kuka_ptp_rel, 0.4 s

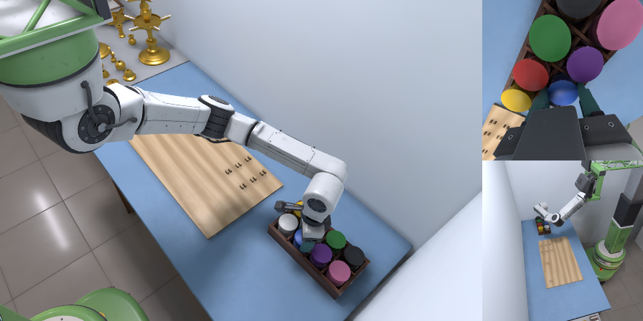R joints -16 53 92 84 -53 -86 -27, 699 -274 77, 0 0 -100, -69 -73 0, 55. Torso joints 553. Base. Camera 279 -461 935, 42 47 -78, 77 -64 3

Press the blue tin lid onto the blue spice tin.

PTP_REL {A1 -0.24, A2 0.25, A3 -0.24, A4 0.82, A5 -0.20, A6 -0.58, A7 -0.33}
GRIP(64.5)
